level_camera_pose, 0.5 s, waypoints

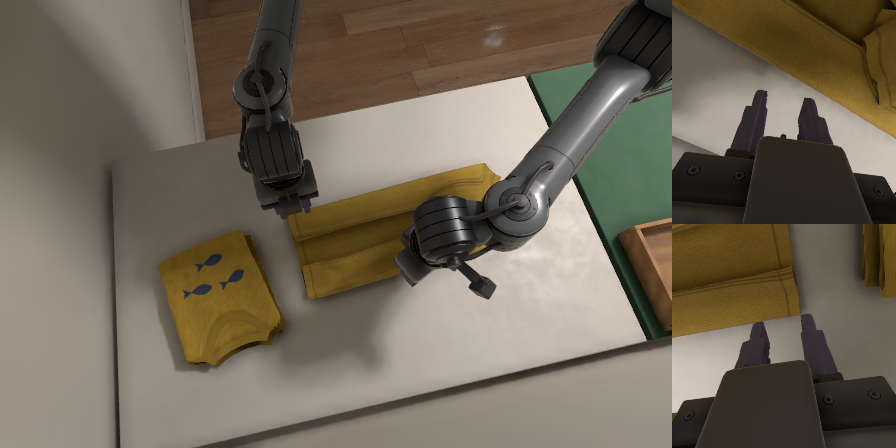R -100 682 274, 0 100 0, -97 0 -26, 34. L 119 682 157, 0 100 0, 80 0 60, 34. Base. Camera 764, -3 94 33, 100 3 0
R475671318500600500403500474034 L530670289500600500580500560034 B500500500

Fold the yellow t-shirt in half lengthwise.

R476670313500600500406500466034 B496523449
